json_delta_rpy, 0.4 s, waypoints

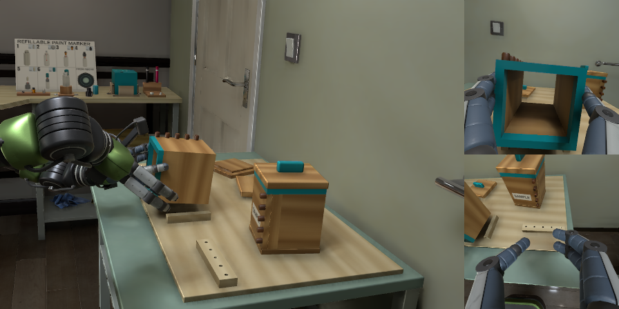R 518 -250 973, 76 7 -64, 9 -100 0, 36, tips 0 -27 146, 12 26 147, -12 26 147. L 579 40 948, 97 -6 22, -6 -100 0, 121, tips 0 69 146, 12 -70 147, -12 -70 146. Base. Camera 312 -1055 1296, 37 89 -28, 93 -37 6

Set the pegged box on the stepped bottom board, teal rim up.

{"right": {"position": {"x": 0.1, "y": 0.0, "z": -0.1}, "thumb": {"thumb_x": 0.0, "thumb_y": 0.2, "thumb_z": 0.2}, "index": {"index_x": 0.0, "index_y": 0.1, "index_z": -0.1}, "middle": {"middle_x": 0.0, "middle_y": 0.1, "middle_z": -0.1}}, "left": {"position": {"x": -6.2, "y": 1.7, "z": 41.9}, "rotation": {"roll": -0.8, "pitch": 26.0, "yaw": -13.6}, "grip": 0.84, "thumb": {"thumb_x": 0.0, "thumb_y": -31.0, "thumb_z": 4.4}, "index": {"index_x": 0.0, "index_y": 26.5, "index_z": 4.2}, "middle": {"middle_x": 0.0, "middle_y": 26.7, "middle_z": 5.1}}, "base": {"forward": -0.1, "left": 0.1, "turn_left": 0.0}}
